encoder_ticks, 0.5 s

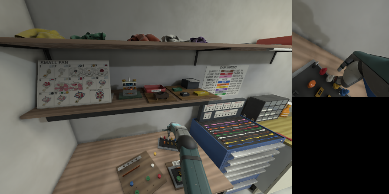R joints 9 69 51 22 0, 826 -106 101, 2 0 -100, 99 -16 2, 9, tips 15 30 124, 15 65 126, 6 43 74. Torso joints 704. Base. Camera 32 169 872, 92 -4 -39, -4 -100 0
2150,2835,2628,2296,2050,9,15,30,124,15,65,126,6,43,74,704,0,0,2048

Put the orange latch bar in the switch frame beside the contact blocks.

2151,2837,2626,2298,2050,56,15,-1,125,16,97,126,4,72,116,704,0,0,2048
